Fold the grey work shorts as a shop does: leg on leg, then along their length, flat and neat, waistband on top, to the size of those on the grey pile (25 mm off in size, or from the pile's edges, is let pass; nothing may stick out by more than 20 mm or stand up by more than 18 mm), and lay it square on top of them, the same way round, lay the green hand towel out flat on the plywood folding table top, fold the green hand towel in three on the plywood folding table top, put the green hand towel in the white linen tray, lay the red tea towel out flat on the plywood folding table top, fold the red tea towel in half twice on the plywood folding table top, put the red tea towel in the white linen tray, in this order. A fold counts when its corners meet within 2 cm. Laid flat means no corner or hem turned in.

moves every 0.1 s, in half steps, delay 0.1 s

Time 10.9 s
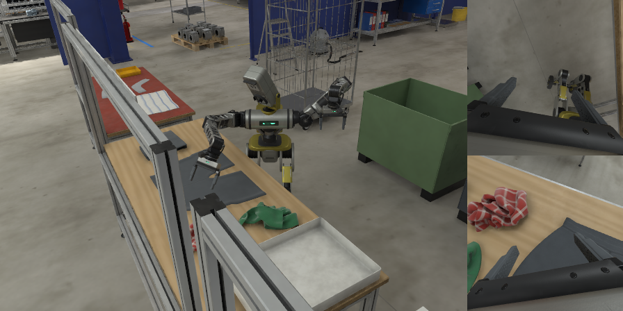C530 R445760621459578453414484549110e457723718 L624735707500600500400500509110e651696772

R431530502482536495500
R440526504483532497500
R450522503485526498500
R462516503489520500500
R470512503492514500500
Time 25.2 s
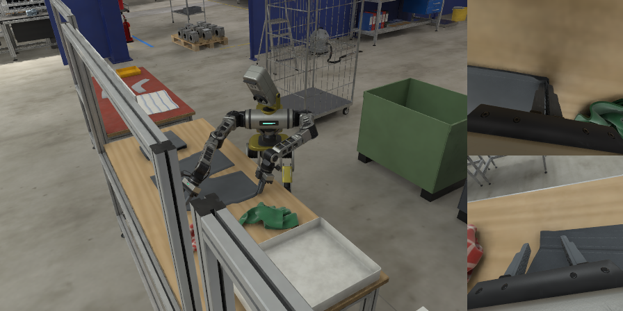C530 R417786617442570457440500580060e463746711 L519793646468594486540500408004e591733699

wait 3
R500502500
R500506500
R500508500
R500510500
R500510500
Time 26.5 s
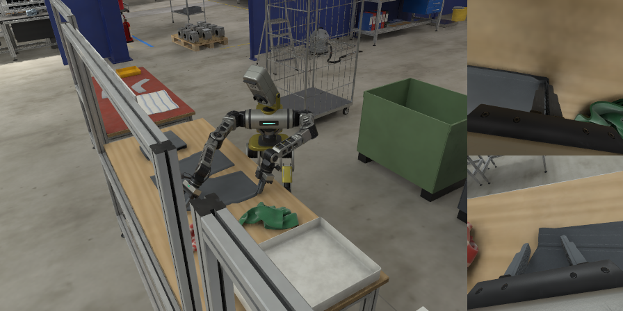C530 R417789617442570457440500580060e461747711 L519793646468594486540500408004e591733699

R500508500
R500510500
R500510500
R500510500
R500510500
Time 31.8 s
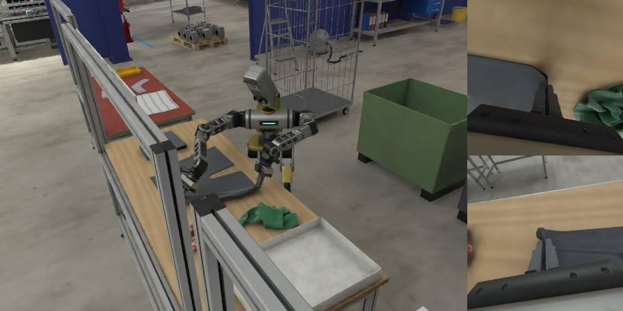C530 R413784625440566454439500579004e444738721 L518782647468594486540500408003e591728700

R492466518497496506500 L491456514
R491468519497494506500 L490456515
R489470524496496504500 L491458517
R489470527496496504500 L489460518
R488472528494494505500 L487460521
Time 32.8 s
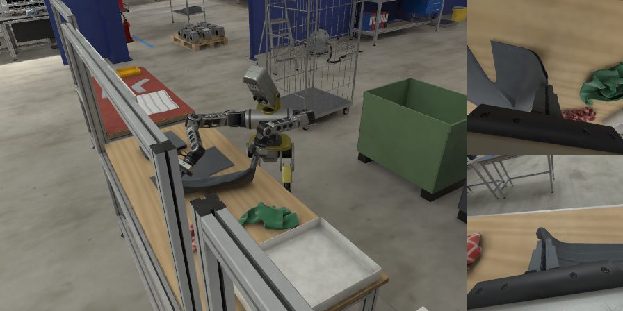C530 R407768639439556444432499574004e428729739 L511760658468594486540500408003e589716705

R486484535494494505500 L482466528502496496500
R486486535494494505500e474500549 L482468528502496496500
R485488536496492504500 L481470529502496496500
R486488535496492504500 L481472529503496494500
R485490536494494505500 L479472530503494494500
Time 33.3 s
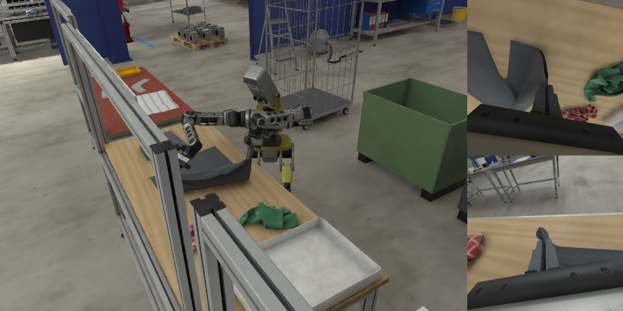C530 R403764649440550437428500569004e421730752 L506751666473595487543500410003e583711708

R486492538494494505500 L479476530502494496500
R484494539496492504500 L479476530502496496500
R485494536496492504500 L479478530503496494500
R491498522 L485488519
L496496507
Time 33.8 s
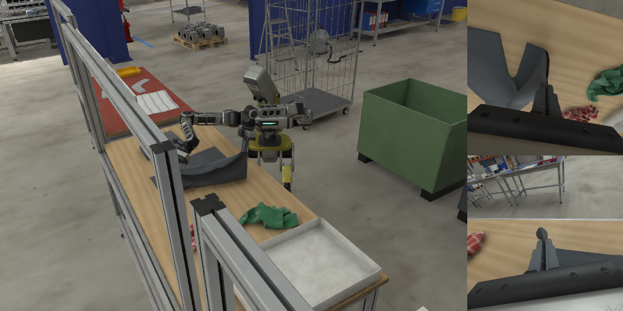C530 R399762659443545432423500564004e415736766 L500744674478597488547500412003e575707713

R500498500
hold
hold
hold
R500500497 L501500499
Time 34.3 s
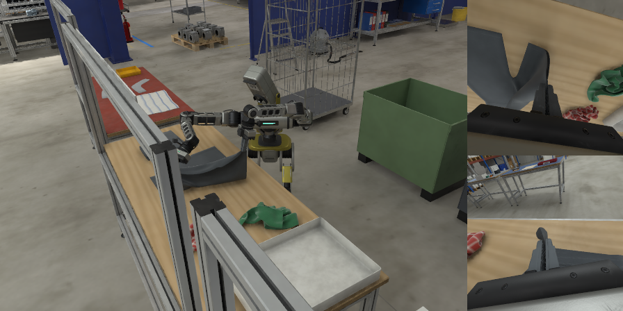C530 R399762660443545432423500564004e414737768 L500744674478597488547500412003e575707714

R502500496 L503500497 B500500499
R503500497 B500500497
R503500497 L504500499500498500500 B500500495
R506500495501498501500 L504500499 B500500494
R507500490 L507500499500498500500 B500500493
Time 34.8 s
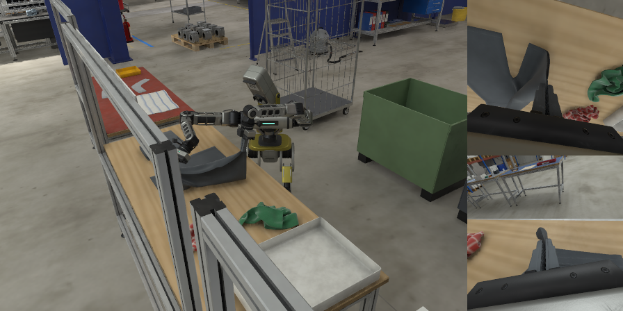C530 R399762660442545432424500565004e414736768 L500744674478597488547500412003e575707713

R510500487499496501500 L509500497500498500500 B500500491
R513500485 L511500495500498500500 B500500489
R514500483500496500500 L514500494500496500500 B500500488
R518500479500496500500 L517500494500496500500 B500500487
R522500477500494500500 L520498494500496500500 B500500486
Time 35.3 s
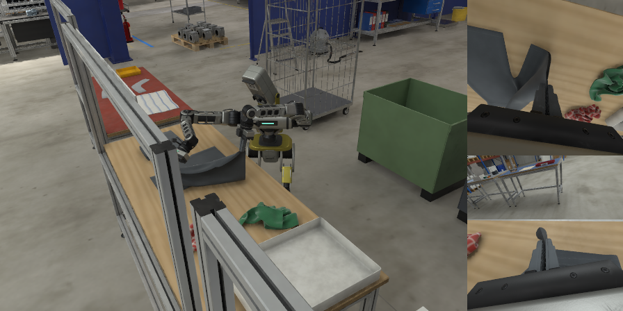C530 R397762662441545433425499566004e415735770 L498744675477597488546500411003e575707711

R524500475500494500500 L521498492500494500500 B500500485
R525500471500494500500 L522500491500494500500e521490501 B500500483
R527500468500494500500 L524500492500494500500 B500500482
R529500467500494500500 L526500491500494500500 B500500481
R532500467500492500500 L528500490500494500500 B500500480
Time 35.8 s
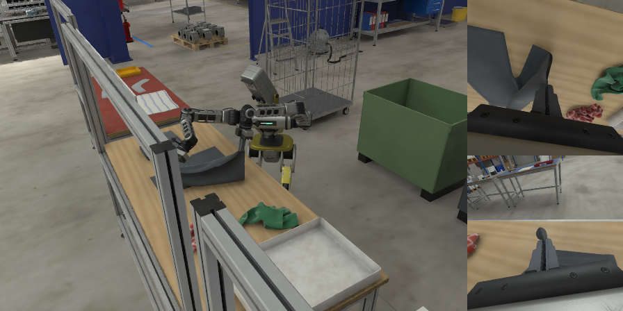C530 R396762663440545433425499567004e415733771 L497744675477597488545500411003e575705709

R534500463500492500500 L532500487500492500500 B500500479
R534498461500492500500 L533500488500492500500 B500500479
R536500457500490500500 L533500488501492498500 B500500478
R538500456499490502500 L534498485501492498500 B500500477
R539500457499492502500 L535498486500492500500 B500500477
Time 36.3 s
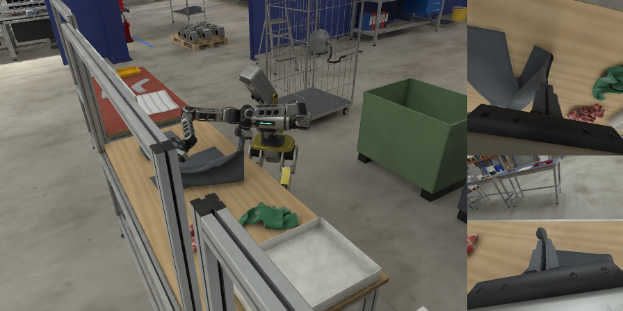C530 R395762665440545434425499567004e417731772 L496744676477597489544500410003e576703704

R538498456500492500500 L536500487500490500500 B500500477
R539498454500490500500 L536500486500490500500 B500500476
R541500452500490500500 L538500486500490500500 B500500476
R541500453500490500500 L537500486500490500500 B500500476
R542500453500490500500e519490460 L539500486500492500500 B500500476
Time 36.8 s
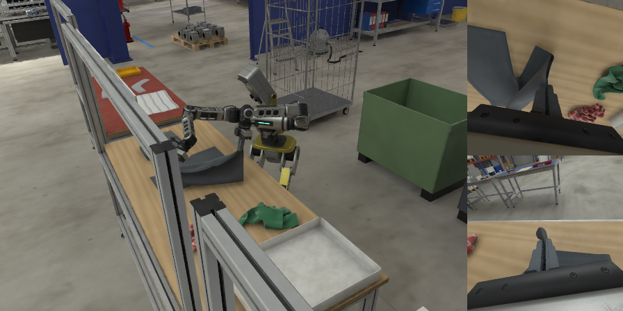C530 R394762665440545434426499567004e419729773 L496744676477597489544500410003e578702700

R541500452500490500500 L538500485500492500500 B500500476
R543498451500490500500 L538498484501490498500 B500500476
R541500452500490500500 L537498486501490498500 B500500477
R541500454499490502500 L537500485500490500500e534492499 B500500477
R543500452499490502500 L538500485500490500500 B500500478
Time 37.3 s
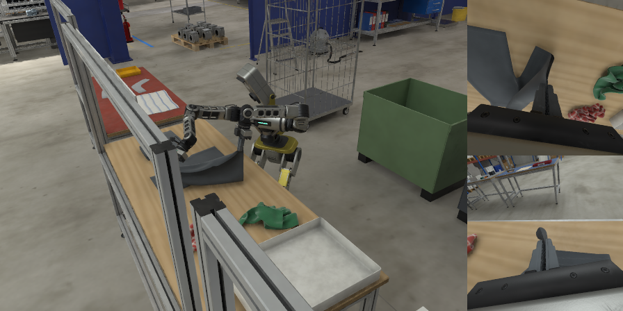C530 R394762665440545434426499567004e422728773 L496744676477597489544500410003e578702695

R541498453500490500500 L537500486500492500500 B500500478
R537500455500492500500 L537502486500492500500 B500500479
R537500457500492500500 L534500486500492500500 B500500480
R539500457500490500500e520496467 L533498487501492498500 B500500481
R535500460500492500500 L532498489501492498500 B500500482
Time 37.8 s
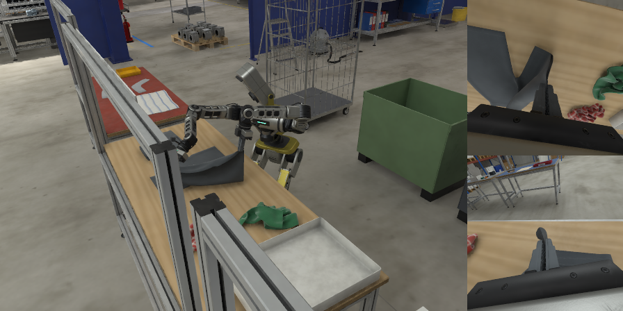C530 R395762664440545434426499567004e426729773 L496744675477597489544500410003e580701691

R533498463500492500500 L529500489500492500500 B500500483
R534500463500492500500 L529500489500492500500 B500500483
R531500464498492499500 L528500491500492500500 B500500485
R527500467500494500500 L526500490500494500500 B500500486
R526498470499494502500 L524500491500494500500 B500500488
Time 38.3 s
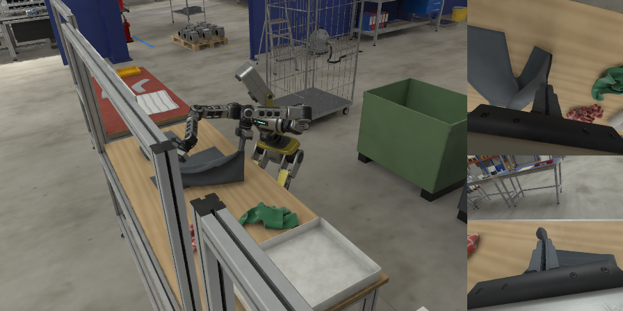C530 R396762663441545433425500566004e429729772 L497744675477597489545501411003e581702688

R525500472499494502500 L521500492500494500500 B500500489
R522500475500494500500 L521500491500496500500 B500500490
R520500479 L519500493501496498500 B500500492
R518500480500496500500 L516498494501496498500 B500500494
R515500483500496500500 L514498495500496500500 B500500495
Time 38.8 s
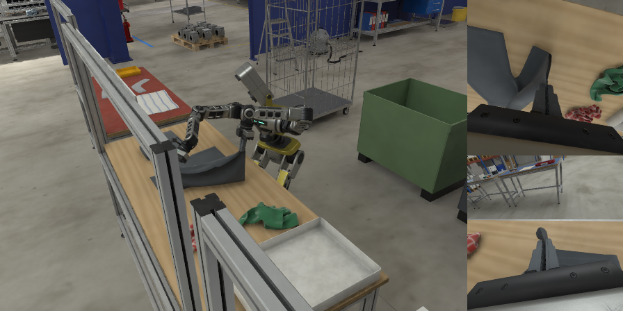C530 R397762662441545433424499566004e432730771 L499744675478597489546500411003e582703686

R512498487 L511500497 B500500496
R509498490500498500500 L509500498500498500500
R508500492 L507500498
R508500492500498500500 L507500498500498500500 B500500499
R508500494e506496493 L506500500 B501500497
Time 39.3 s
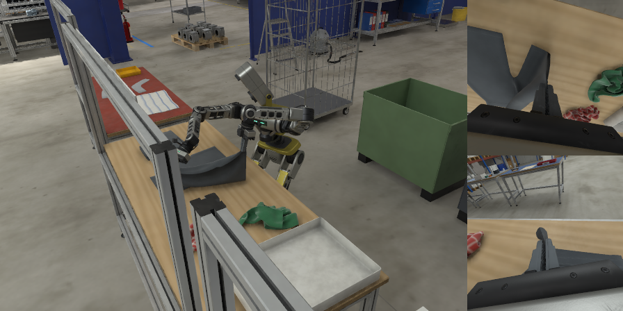C530 R399762660442545432424499565004e434731769 L500744674477597489547501412003e583703685

R507500498500498500500e504494499 L506500501e507494506 B502500495
R507500496e504494501 L508500502500498500500 B502500493
R510500494500498502500e502500499 L510498502 B502500491
R514498491500496502500e503500497 L515498499500498500500 B502500490
R519500488500496500500 L517500498500496500500 B503500488
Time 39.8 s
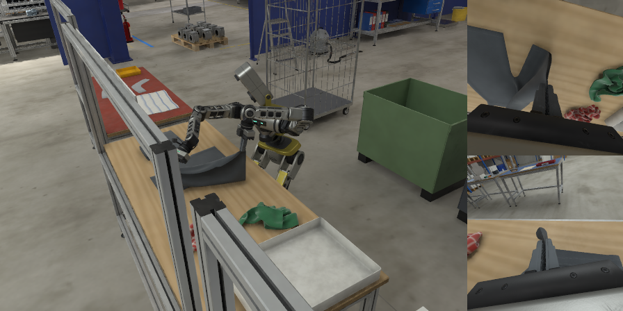C530 R398762661441545432424499565004e434730770 L499744675477597489546501411003e583702685

R523498487500496500500 L521500498500496500500 B504500487
R524500483500496500500 L522500501500496500500 B504500486
R526500481500494500500 L527500499500494500500 B504500484
R530500479500494500500 L529500499500494498500 B505500483
R534500478500494500500 L531500499500494498500 B505500482
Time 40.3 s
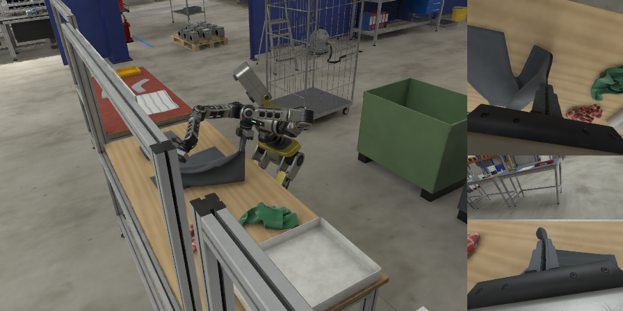C530 R396762663441545433425499566004e434730771 L498744675477597489545501411003e582703681

R537500473500494500500 L533500497500494500500 B505500480
R538498473498492500500 L537498497500494500500 B506500479
R540500471500492500500 L537500497500492500500 B506500479
R542502468500492500500 L539500496500492500500 B506500478
R545500468500492500500 L542500498500492500500 B506500477
